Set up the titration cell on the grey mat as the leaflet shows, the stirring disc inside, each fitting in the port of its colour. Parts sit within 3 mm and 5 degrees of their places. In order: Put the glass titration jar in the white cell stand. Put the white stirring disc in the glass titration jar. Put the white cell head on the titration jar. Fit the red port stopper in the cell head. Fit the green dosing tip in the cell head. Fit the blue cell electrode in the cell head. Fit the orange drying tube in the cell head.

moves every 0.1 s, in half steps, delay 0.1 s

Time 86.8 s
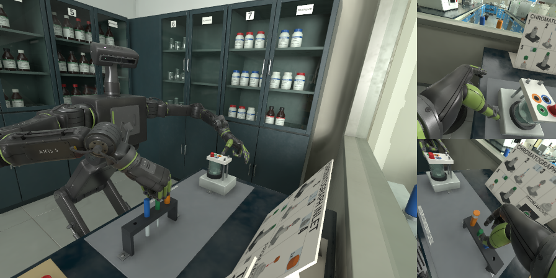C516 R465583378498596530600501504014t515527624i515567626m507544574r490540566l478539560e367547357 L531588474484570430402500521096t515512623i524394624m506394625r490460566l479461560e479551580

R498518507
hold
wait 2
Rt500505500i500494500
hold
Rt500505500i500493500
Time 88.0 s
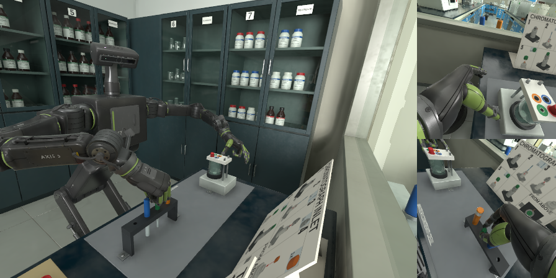C516 R465586379498596530600500504003t515532625i516558627m507544574r490540566l478539560e366548357 L531588474484570430402500521096t515512623i524394624m506394625r490460566l479461560e479551580

hold
Rm500500497r500500497
Rm500500497r500500497l500500498
hold
Ri501495498m500500497r500501498l500501498
R497476500e501486499
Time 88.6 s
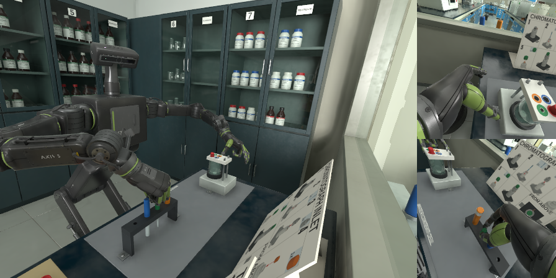C516 R465586379498596530600500504003t515532625i516557626m507544569r490540561l479539555e366548357 L531588474484570430402500521096t515512623i524394624m506394625r490460566l479461560e479551580

R497440500m500500497r500501498l500501498
R499414501
R498406504
R500402506
R504400510499502499500
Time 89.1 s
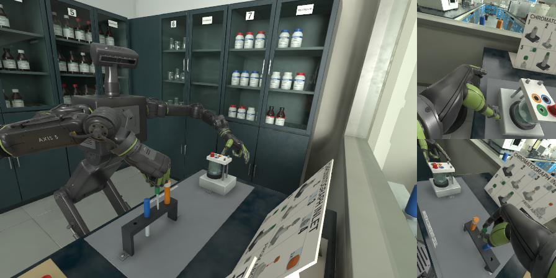C516 R465567379499596530600500504003t515533624i516558625m507544566r490541559l478540553e369541357 L531588474485570430402500521096t515512623i524394624m506394625r490460566l479461560e479551580

R509398519
R513400529500502500500e542458507
R518406538500504500500e545454510
R525412548500504500500e552454515
R530420559500504500500e557452521
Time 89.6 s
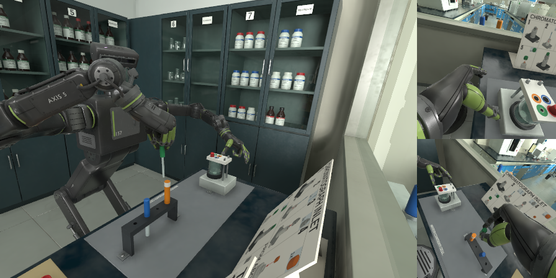C516 R469541386500596529600500501003t515533624i516558625m507544566r490541559l478540553e380530359 L531588474484570430402500521096t515512623i524394624m506394625r490460566l479461560e479550580

R534430567
R538440574499504499500
R542450578
R543462582500504500500
R544472587500504500500e559462541
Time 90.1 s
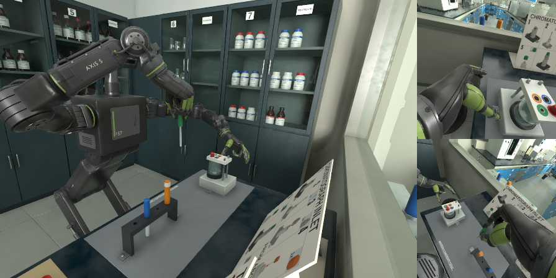C516 R480525405501596529600500498003t515533624i516558625m507544566r490541559l478540553e397519367 L531588474484570430402500521096t515512623i524394624m506394625r490460566l479461560e479551580

R547484590501504499500e556466543
R547492590500504497500
R546502588500504497500
R544510587500504497500
R544522587500504500500
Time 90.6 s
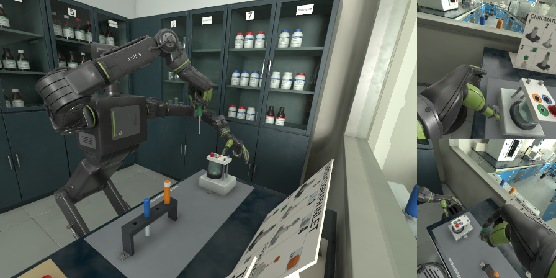C516 R495523432503596529600499494003t515533624i516558625m507544566r490541559l478540553e412512380 L532588474484570430402500521096t515512623i524394624m506394625r490460566l479461560e479551580

R543532582500504500500e549494550
R541544577500506497500e543500544
R537554572e542510540
R530566562501504499500
R523574549501506499500
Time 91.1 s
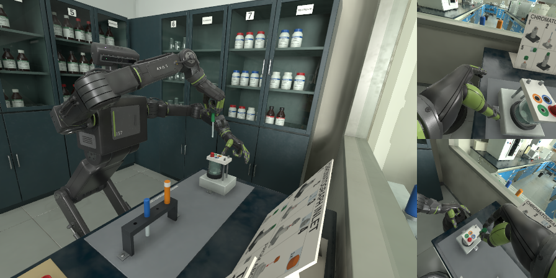C516 R505535452504596529600499491003t515533624i516558625m507544566r490541559l478540553e425513392 L532588474484570430402500521096t515512623i524394624m506394625r490460566l479461560e479550580

R516572532
R506562516
R500544506500502500500
hold
hold
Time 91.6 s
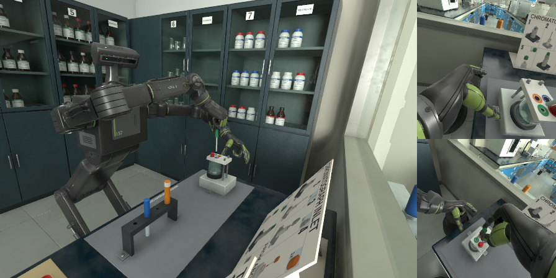C516 R509551458504596529599499488003t515533624i516558625m507544566r490541559l478540553e428520393 L532588474484570430402500521096t515512623i524394624m506394625r490460566l479461560e479550580

hold
hold
hold
R496498496
hold
hold
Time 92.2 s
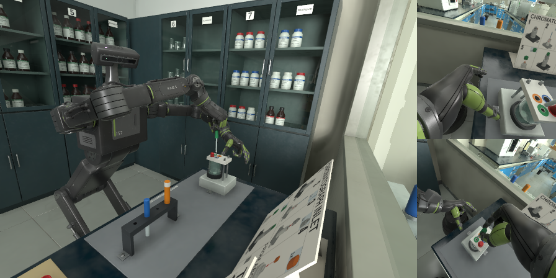C516 R509551458505596529599499488003t515533624i516558625m507544566r490541559l478540553e428520393 L532588474484570430402500521096t515512623i524394624m506394625r490460566l479461560e479550580

hold
R494500500
R490502501
R490504501
R493508501
R497510500e499496501
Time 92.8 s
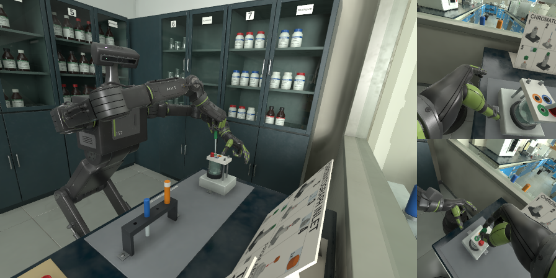C516 R508552458504596529599499488003t515533624i516558625m507544566r490541559l478540553e428520392 L532588474484570430402500521096t515512623i524394624m506394625r490460566l479461560e479550580

R499508499e499496501
R496506498e501506499
R496510498t501507498r500501500
R499508499
hold
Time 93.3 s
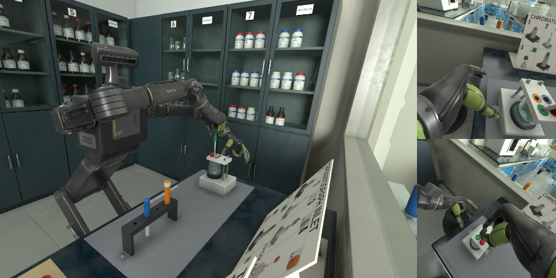C516 R508555458504596529599499488003t515533624i516558625m507544566r490541559l478540553e428521392 L532588474484570430402500521096t515512623i524394624m506394625r490460566l479461560e479551580

hold
R497514500
R497530500
R499538499
R500536497
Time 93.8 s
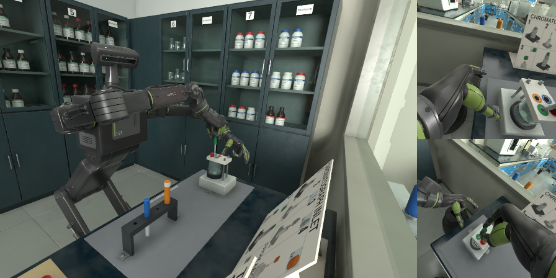C516 R508560459504596529599499488003t515533624i516558626m507544566r490542559l478540553e428524391 L532588474484570430402500521096t515512623i524394624m506394625r490460566l479461560e479551580

R500536497
R499534499
R499528499
R497520500
R497510500e500500500
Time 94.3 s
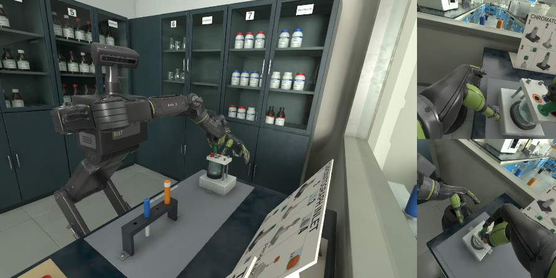C516 R509569458504596529599499488003t516533624i516558626m507544566r490542559l478540553e429528390 L532588474484570430402500521096t515512623i524394624m506394625r490460566l479461560e479551580

hold
hold
hold
Rt500503499i500497499
Rt500499500i500499500
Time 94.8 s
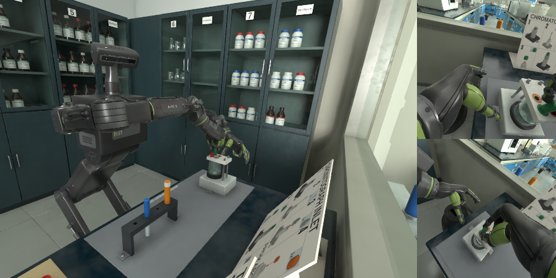C516 R509570458504596529599499488003t516533624i516558626m507544566r490542559l478540553e429528390 L532588474484570430402500521096t515512623i524394624m506394625r490460566l479461560e479550580

Rt500498500i500502500
Rt500496500i500504500
Rt500494500i499508500m500500502r500500502l500500502
Rt500496500i499507500r500498503l500500503
Rt500498500i499504500r500498503l500500503
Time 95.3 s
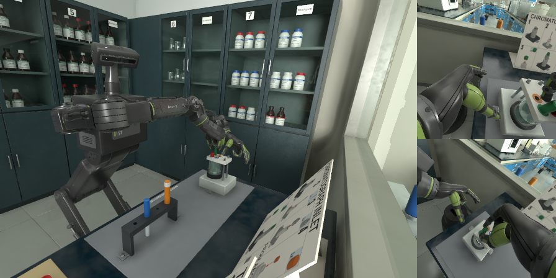C516 R509570458504596529599499488012t515527624i515565626m507544568r490541561l478540555e429528390 L532588474484570430402500521096t515512623i524394624m506394625r490460566l479461560e479550580

Rm500500502r500498503l500500503
Rr500500502
Rm500500502r500500502
Rm499500502r500500502l500500501
Rr500500502
Rm500500502r500501502l501499502
R495488494501508499500t500498500i500502500m500500502r500501501
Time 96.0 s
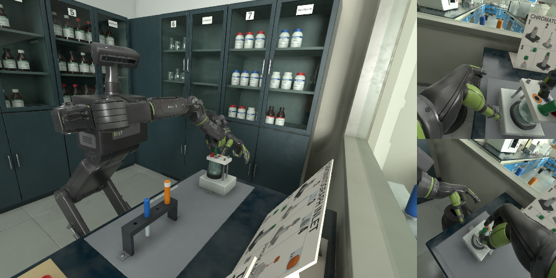C516 R509570458504596529599499488013t515527624i515566626m506544571r490540566l478540559e429528390 L532588474484570430402500521096t515512623i524394624m506394625r490460566l479461560e479550580

R488474487506522497500m500500502l501499501
R478468474510532496500m500500502
R468472459511534498500m500500502
R458478446511534498500
R450484434512534495500e451490453
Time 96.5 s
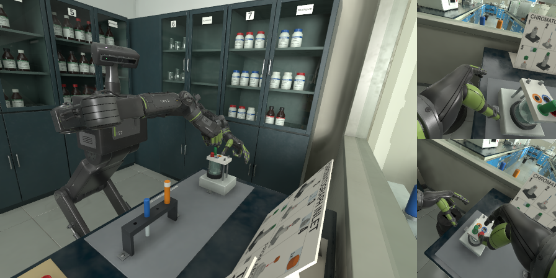C516 R503564450515593534592499461015t515526624i515568626m506544574r490540566l479539560e422525383 L532588474484570430402500522096t515512623i524394624m506394625r490460566l479461560e479550580

R445490426510534493500
R438496418509534495500
R436500415509532495500
R436502415507530496500e424508450
R437506414507530496500e421508456
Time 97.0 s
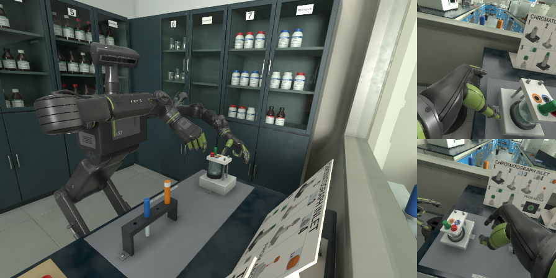C516 R488563428532588535575498434015t515526624i515568626m506544574r490540566l479539560e403526368 L531588474484570430402500522096t515512623i524394624m506394625r490460566l479461560e479551580

R438508415507528496500
R438510415506528495500
R438512415505528493500
R438512415506528492500
R438512415506528492500e407526482
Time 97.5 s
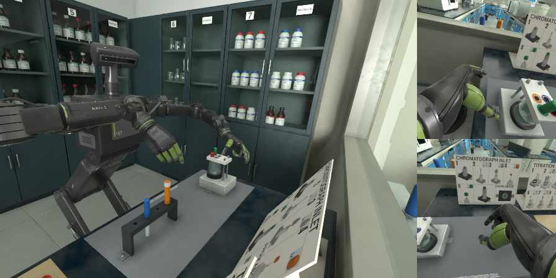C516 R472566404547583530555499416015t515526624i515568626m506544574r490540566l479539560e379532359 L532588474484570430402500521096t515512623i524394624m506394625r490460566l479461560e479551580

R438516415505530493500e408520489
R441518418503532492500
R445518420505534490500
R451520426505534490500
R457520436502534490500
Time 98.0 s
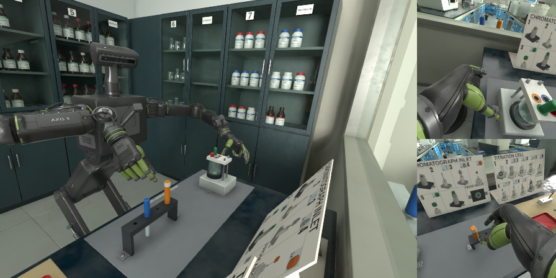C516 R457571381561578517527500404015t515526624i515568626m506544574r490540566l479539560e356539357 L531588474484570430402500521096t515512623i524394624m506394625r490460566l479461560e479551580

R465518448502534490500
R476516462502534490500
R488516475500534489500
R496512487499528490500
hold
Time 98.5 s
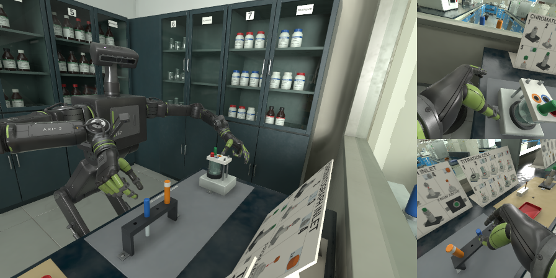C516 R452575371570571498497500400015t515526624i515568626m506544574r490540566l479539560e355542357 L531588474484570430402500521096t515512623i524394624m506394625r490460566l479461560e479551580

hold
hold
hold
hold
R500498503
hold
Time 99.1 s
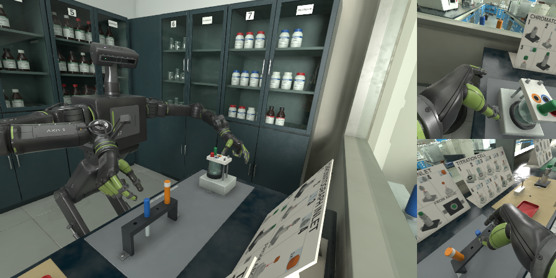C516 R452576371571571497496500400015t515526624i515568626m506544574r490540566l479539560e355542357 L531588474485570430402500521096t515512623i524394624m506394625r490460566l479461560e479551580

hold
hold
R510510502
R523522501
R527526500
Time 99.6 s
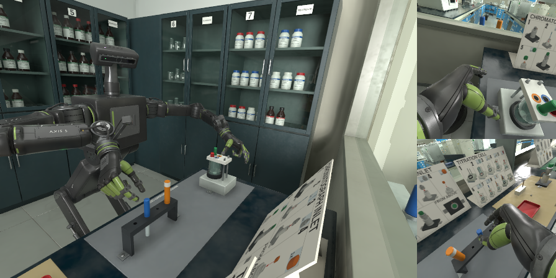C516 R455578371570571497496500400015t515526624i515568626m506544574r490540566l479539560e359543357 L531588474485570430402500521096t515512623i524394624m506394625r490460566l479461560e479551580

R523522501e526498498
R513512502
hold
hold
hold
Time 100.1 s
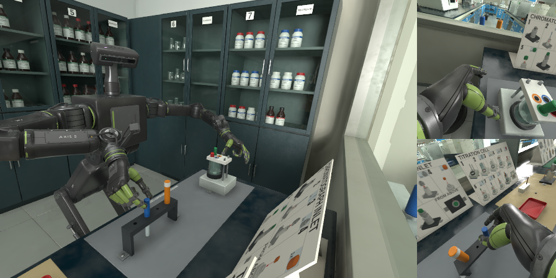C516 R458581371571571497496500400015t515526624i515568626m506544574r490540566l479539560e362543357 L531588474484570430402500521096t515512623i524394624m506394625r490460566l479461560e479550580

Rt500504500i500494500
hold
Rt500504500i501493499
Rt500504500i501493499
Ri501494500
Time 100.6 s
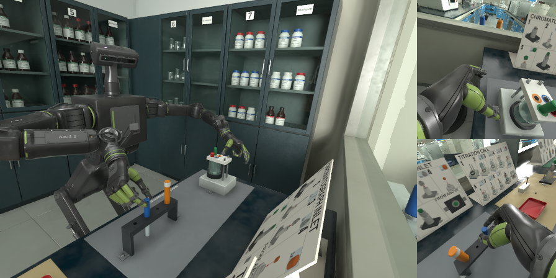C516 R458582371570571497496500400007t515530624i516561625m506544574r490540566l479539560e362543357 L531588474484570430402500521096t515512623i524394624m506394625r490460566l479461560e479550580

Rt500503500
Rt500501500i500499500
Rt500505499i500496498m500500498r500500498l500500498
Rm500500497r500500497
Rt500507498i501494498l500500497
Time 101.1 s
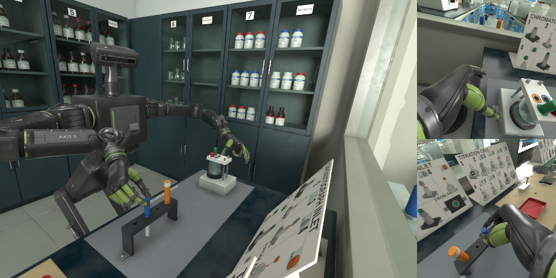C516 R458581371570571497496500400005t515531624i516559625m506544573r490540565l479539558e362543357 L531588474484570430402500521096t515512623i524394624m506394625r490460566l479461560e479550580

Rm500500497r500500497
Rm500500497r500500497l501500498
Rm500500497r500500497l501501498
R499490501
R499458501m500500497r500501498l500501498
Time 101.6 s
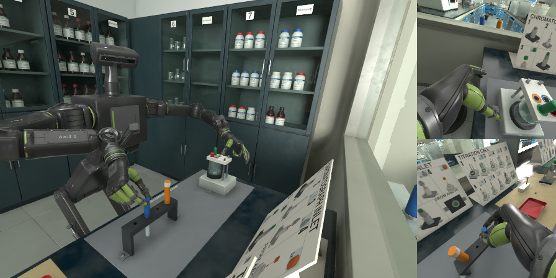C516 R458581371570571497496500400004t515532624i516559625m506544569r490540561l479540555e362543357 L531588474484570430402500521096t515512623i524394624m506394625r490460566l479461560e479550580

R499422501
R499404501
R500400503
R507400513e522458504
R516402526
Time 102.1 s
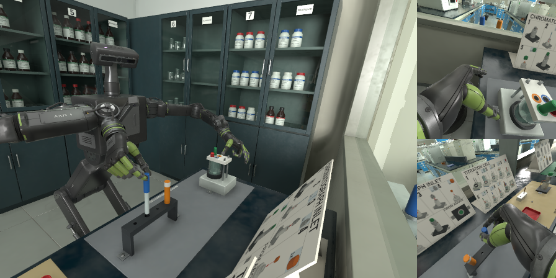C516 R460554373571571497496500400004t515532624i516559625m507544566r491541559l479540554e364535357 L531588474485570430402500521096t515512623i524394624m506394625r490460566l479461560e479551580

R526412544
R536424560500496500500
R544438571500486500500
R548452576500474500500e559466519
R550466579499470499500e550470519
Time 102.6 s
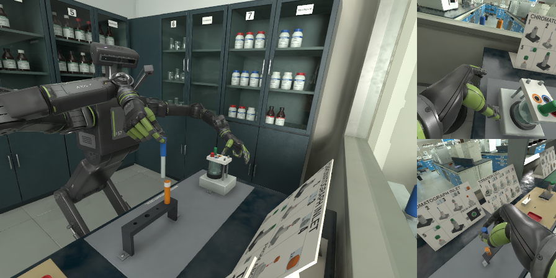C516 R470538389570571504506500400004t515532624i516559625m507544566r491541559l479540554e381523361 L532588474484570430402500521096t515512623i524394624m506394625r490460566l479461560e479551580

R553474582499468499500e553478519
R555484583501468499500e554486521
R555492583501466499500e554490524
R555498583500466500500e554496524
R555500583500466500500e556500525
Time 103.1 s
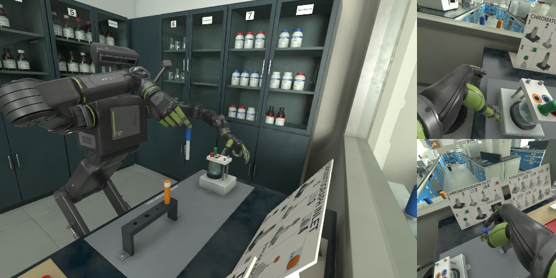C516 R485535412565571525536500407004t515532624i516559625m507544566r491541559l479540554e397519367 L532588474484570430402500521096t515512623i524394624m506394625r490460566l479461560e479551580

R555506583500468497500e557506526
R555510583500468497500e555508528
R555516583501468499500t502505499r499501499e554510529
R555520580501470499500e554514532
R552524577501476499500e556516538
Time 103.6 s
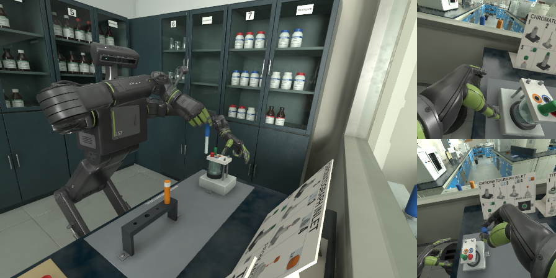C516 R501539436555571544562500422005t516532624i516559625m507544566r490541559l479540554e412521376 L532588474484570430402500521096t515512623i524394624m506394625r490460566l479461560e479550580

R547528571499486499500e556514543
R534530555499494499500e546512539
R522528539
R509516519501500499500
hold
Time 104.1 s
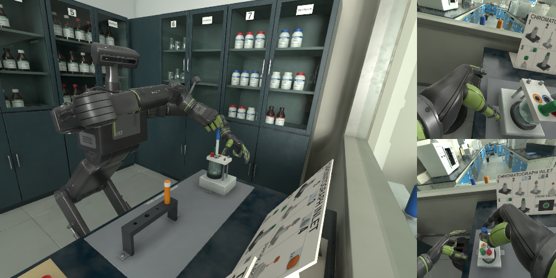C516 R510546450552571547568499426005t516532624i516558625m507544566r490542559l479540554e423524384 L532588474484570430402500521096t515512623i524394624m506394625r490460566l479461560e479551580

hold
hold
hold
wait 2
R496498496t500506499
hold
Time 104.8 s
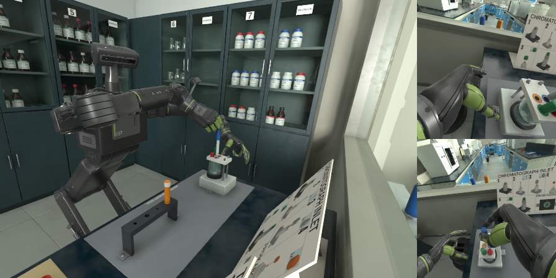C516 R510546450552571547568499426005t516532624i516558625m507544566r490542559l479540554e423524384 L532588474484570430402500521096t515512623i524394624m506394625r490460566l479461560e479551580

hold
hold
R497498500
R496502501
R496504501
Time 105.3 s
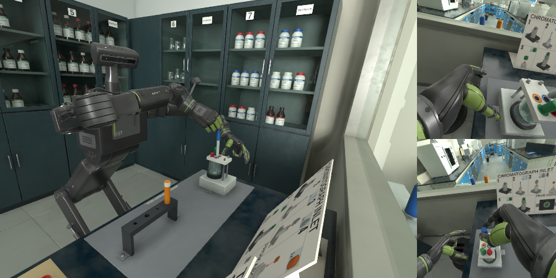C516 R510546450552571547568499426004t516532625i516558625m507544566r490542559l479540554e423524384 L532588474484570430402500521096t515512623i524394624m506394625r490460566l479461560e479551580

R496508498
R496510498
R496510498
R497508500
R497508500
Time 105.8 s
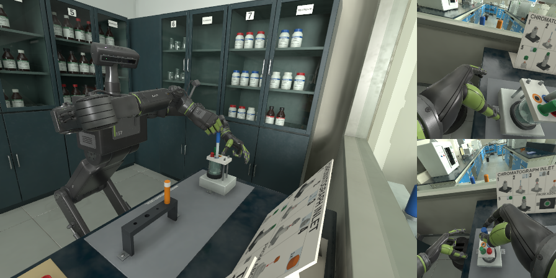C516 R509549450552571547568499426004t516532625i516558625m507544566r490542559l479540554e423526384 L532588474484570430402500521096t515512623i524394624m506394625r490460566l479461560e479551580

hold
hold
hold
R496510498
R497524497
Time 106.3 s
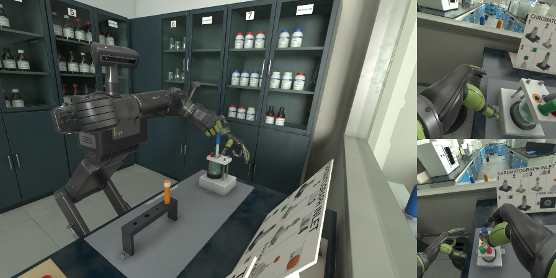C516 R509550450552571547568499426004t516532625i516558625m507544566r490542559l479540554e423527383 L532588474484570430402500521096t515512623i524394624m506394625r490460566l479461560e479551580

R499532499
R499530499e501512499
R497530500
R496526498
R497528497
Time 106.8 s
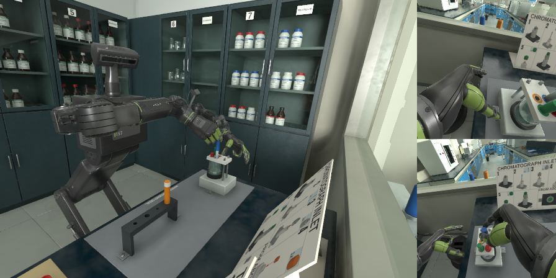C516 R510559450552571547568499426004t516532625i516558625m507544566r490542559l479540554e423531383 L532588474484570430402500522096t515512623i524394624m506394625r490460566l479461560e479551580

R499526499
R497520500
R497514500
hold
hold
